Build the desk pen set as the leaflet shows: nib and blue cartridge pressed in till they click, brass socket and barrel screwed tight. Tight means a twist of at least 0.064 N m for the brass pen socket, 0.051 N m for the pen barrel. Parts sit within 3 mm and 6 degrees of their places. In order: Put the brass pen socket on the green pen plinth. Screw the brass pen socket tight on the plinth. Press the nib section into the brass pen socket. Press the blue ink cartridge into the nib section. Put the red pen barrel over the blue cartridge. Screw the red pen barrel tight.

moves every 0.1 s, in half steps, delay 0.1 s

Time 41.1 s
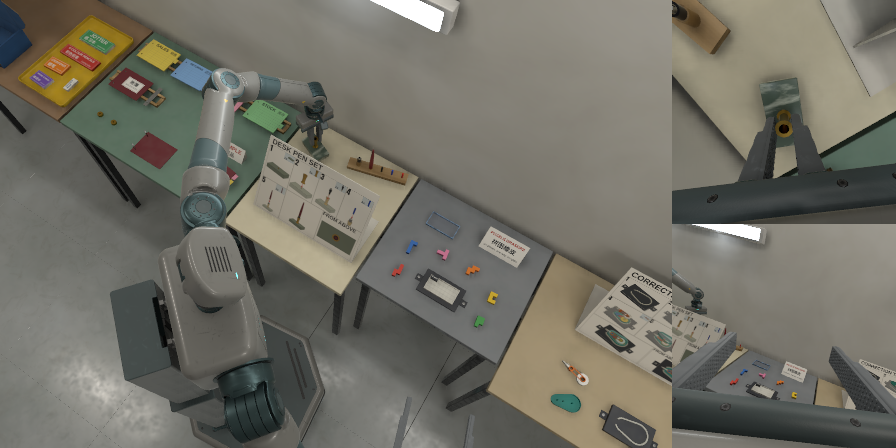C566 R561813280529507595595489472128e500882219 L485923528500600499415500447021e420811496

L499502497501640498500e502502501
L499502497501640498500
L499502497501638498500
L499502497500638500500
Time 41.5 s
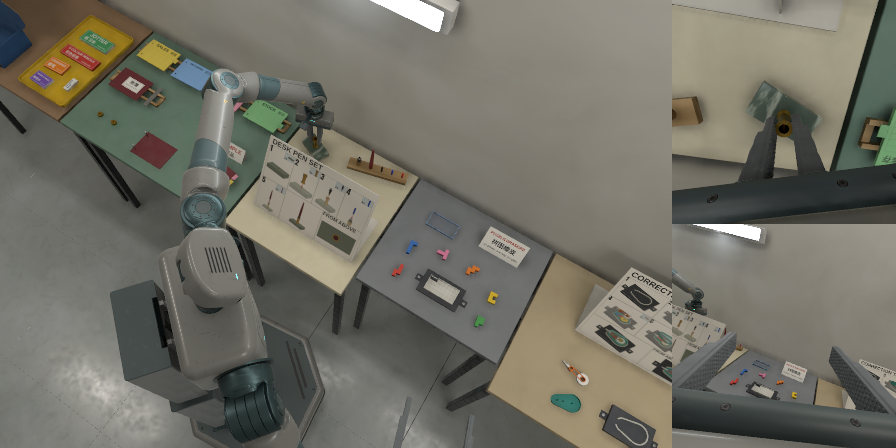C566 R561813280529507595595489472128e501882219 L485923528500600500407500537021e420811497

L499502497500638500500e504502499
L499502497500638500500
L499502497500638500500
L499502497500640500500
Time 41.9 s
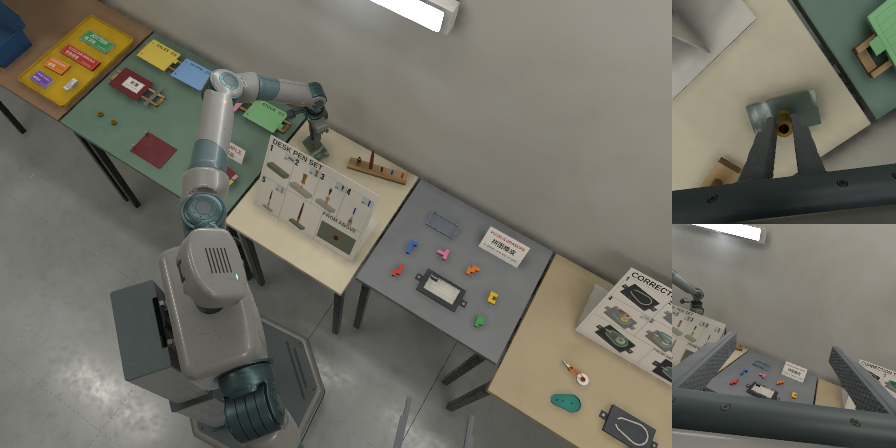C566 R561813280529507595595488472128e501882219 L485923528500600500464500593021e420812496

L499502497500640500500e503502499
L499502497500638500500
L499502497500638500500
L499500497500638500500
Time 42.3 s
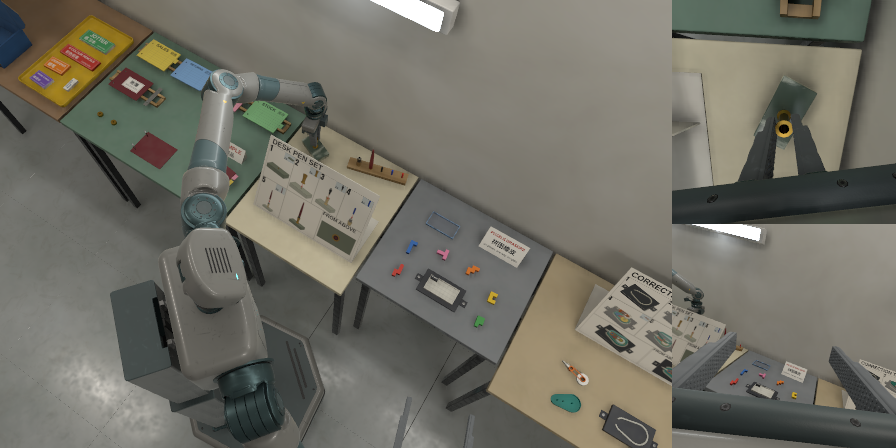C566 R561813280529507595595488472128e501882219 L485923528500600500546500589021e419812496

L499500497500640500500e504498499
L499498497500638500500
L499498497500632500500
L499498497500592500500
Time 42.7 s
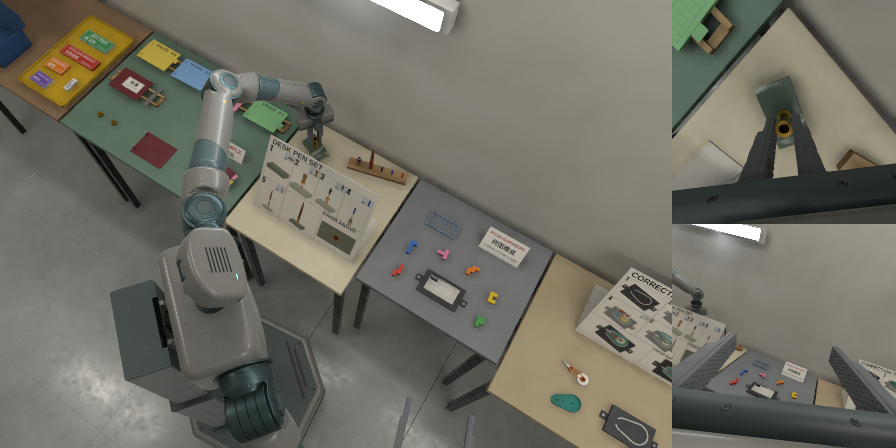C566 R561813280529507595595489472128e501882219 L485923528500600500597500526021e419812496

L499498497500548500500
hold
hold
hold
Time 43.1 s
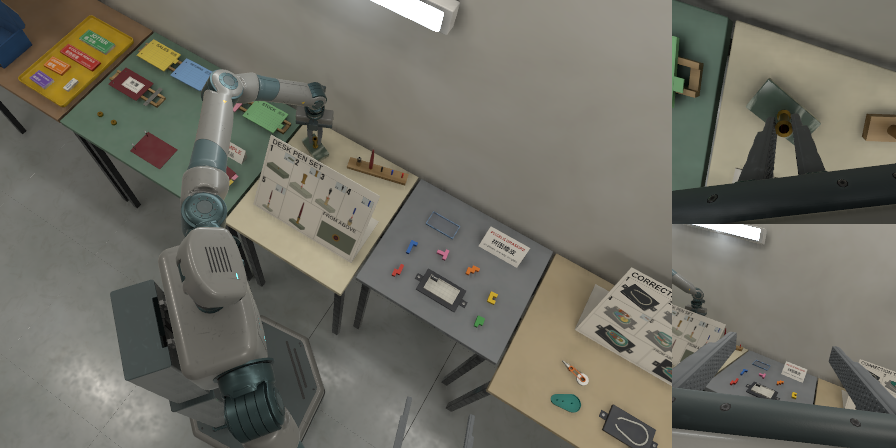C566 R561813280529507595595489472128e501882219 L485923528500600500599500486021e419812496

hold
L499498497498454499511
L499498497498408499500
L498496499500374500500
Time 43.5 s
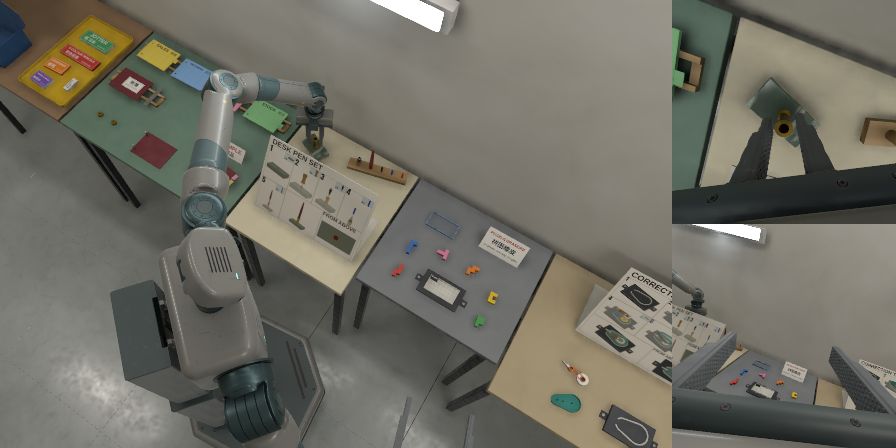C566 R561813280529507595595489472128e501882219 L485923528500600500600500499032e419812496

L498496499500364500500e506494500
L498498499500362500500
L499498497500362500500
L499498497500362500500
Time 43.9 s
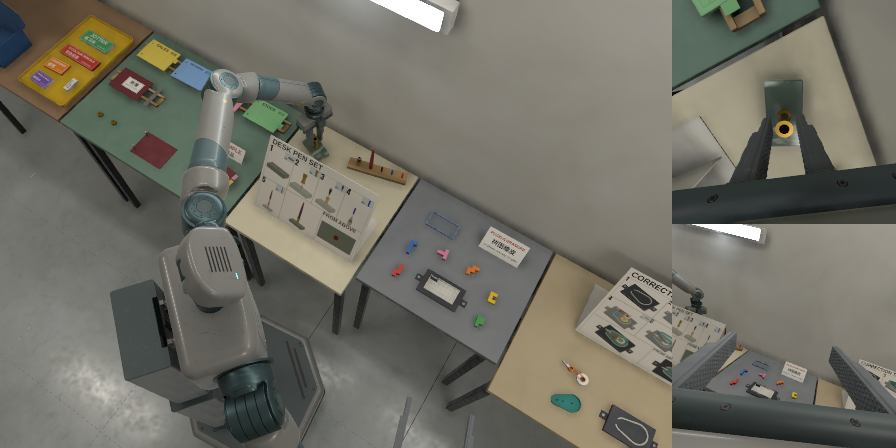C566 R561813280529507595595489472128e500882219 L485923528500600500570500572032e419812496

L499496497500362500500
L498496499500360500500
L499498497500360500500e508494501
L499498497500362500500
